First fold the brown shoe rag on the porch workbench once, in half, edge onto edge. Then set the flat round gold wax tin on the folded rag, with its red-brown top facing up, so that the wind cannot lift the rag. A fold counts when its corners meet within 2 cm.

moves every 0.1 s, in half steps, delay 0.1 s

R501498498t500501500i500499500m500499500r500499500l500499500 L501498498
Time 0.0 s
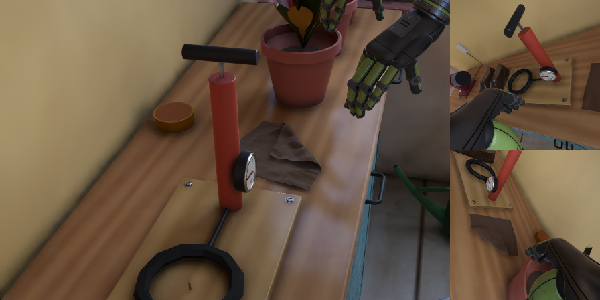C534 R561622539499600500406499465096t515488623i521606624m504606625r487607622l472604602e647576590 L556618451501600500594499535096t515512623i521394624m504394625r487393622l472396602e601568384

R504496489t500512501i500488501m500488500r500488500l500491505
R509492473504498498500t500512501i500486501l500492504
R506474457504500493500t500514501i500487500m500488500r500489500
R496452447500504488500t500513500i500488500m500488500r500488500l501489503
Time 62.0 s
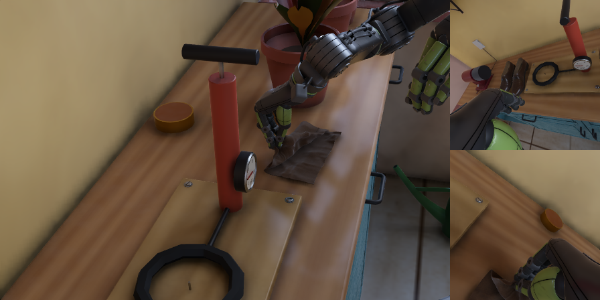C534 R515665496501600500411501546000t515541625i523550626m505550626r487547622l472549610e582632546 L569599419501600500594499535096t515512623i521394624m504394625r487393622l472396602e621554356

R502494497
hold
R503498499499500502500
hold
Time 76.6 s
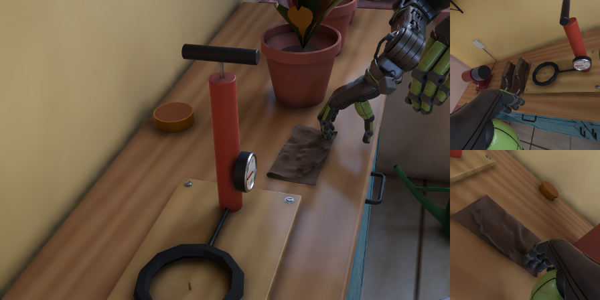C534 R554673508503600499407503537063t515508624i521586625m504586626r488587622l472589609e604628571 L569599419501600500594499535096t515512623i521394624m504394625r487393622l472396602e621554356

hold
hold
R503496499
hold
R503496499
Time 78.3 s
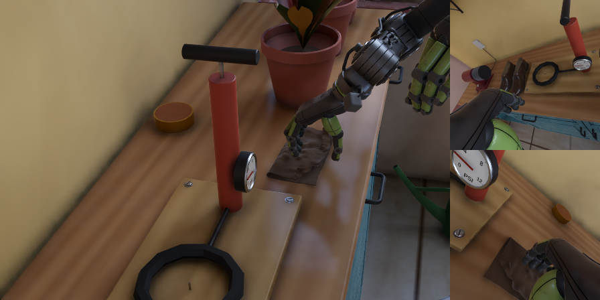C534 R533668485503600499407503537063t515508624i521586625m504586626r488587622l472589609e586637544 L569599419501600500594499535096t515512623i521394624m504394625r487393622l472396602e621554356

R509520484
R518508480
R520500477
R523498476
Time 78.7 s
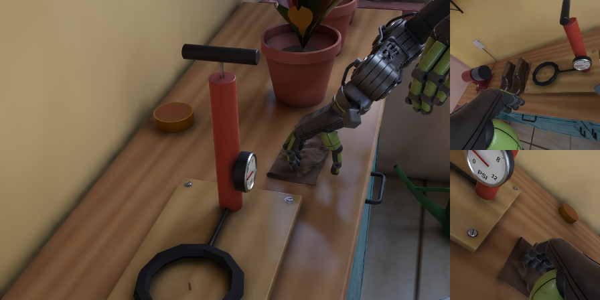C534 R533673481503600499407503537063t515508624i521586625m504586626r488587622l472589609e587639541 L569599419501600500594499535096t515512623i521394624m504394625r487393622l472396602e621554356

R523498476
R523498476
R523498476
R520496477
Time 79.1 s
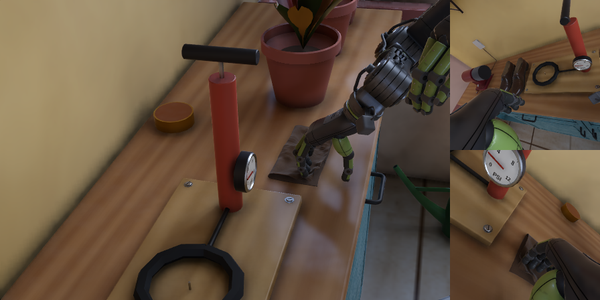C534 R538673475503600499407503537063t515508624i521586625m504586626r488587622l472589609e587641537 L569599419501600500594499535096t515512623i521394624m504394625r487393622l472396602e621554356

R513488485502500504500
R507480492504500509500
R501476503503500511500
R498476508504500509500
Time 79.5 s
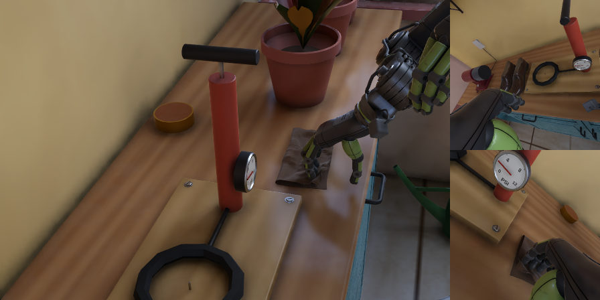C534 R540671472499600501407499537063t515508624i521586625m504586626r488587622l472589609e587642533 L569599419501600500594499535096t515512623i521394624m504394625r487393622l472396602e621554356

hold
R501494503501500503500
hold
hold
